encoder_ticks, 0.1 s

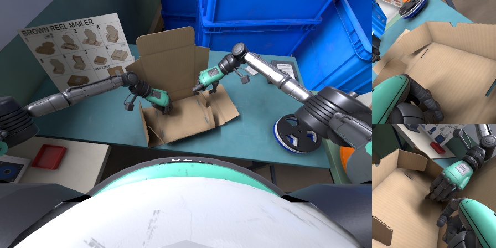R joints 51 26 -60 59 101 -75 -89, 483 -81 96, -3 14 -99, -25 96 15, 28, tips 16 17 107, 17 77 108, 7 44 74, -10 40 66, -21 39 59. L joints 50 42 -79 81 100 -51 -71, 422 111 38, 0 0 -100, 6 100 0, 0, tips 13 -58 118, 21 -47 122, 2 -63 127, -13 -55 121, -27 -54 109. Torso joints 388. Base. Head 0 63. Camera 69 0 626, 44 0 -90, 0 -100 0
2626,2342,1370,2717,3196,1199,1031,28,16,17,107,17,77,108,7,44,74,-10,40,66,-21,39,59,2619,2520,1151,2965,3181,1465,1236,0,13,-58,118,21,-47,122,2,-63,127,-13,-55,121,-27,-54,109,388,0,0,2048,2049,2765

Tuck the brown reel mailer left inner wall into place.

2623,2336,1369,2703,3194,1202,1022,28,16,17,107,17,77,108,7,44,73,-10,40,65,-22,39,59,2619,2519,1151,2961,3182,1463,1234,0,15,-51,121,21,-51,123,4,-54,124,-12,-56,121,-27,-54,109,388,0,0,2048,2049,2765
